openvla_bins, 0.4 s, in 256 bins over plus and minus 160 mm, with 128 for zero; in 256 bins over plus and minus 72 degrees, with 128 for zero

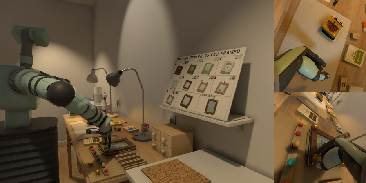R -170 316 953, 1 100 7, 9 -7 99, 14, tips 13 25 105, 19 52 106, 3 51 105. L -355 212 1411, 88 39 27, 46 -83 -31, 13, tips 10 -16 105, 17 -43 105, 3 -42 105. Base. Camera 445, -1 -100 -9

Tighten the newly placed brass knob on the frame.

128 128 128 129 176 133 2 128 128 128 128 128 128 128 128 128 128 128 128 128 128 128 42 128 128 128 128 128 128 128 128 128 128 128 128
